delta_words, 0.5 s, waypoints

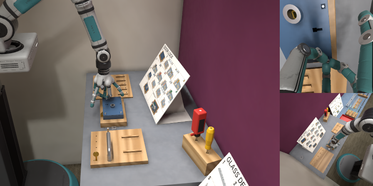R -174 830 1342, -1 100 0, -61 -1 79, 5, tips 0 -9 133, 94 -31 143, 7 10 134, -6 8 133, -94 -30 143. Base. Camera 1713, 1 51 86, 100 -2 0

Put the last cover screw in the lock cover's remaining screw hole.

R down 4 away 1 close 5t500503498i501500499m497494496r501500499l500500500 B500500500
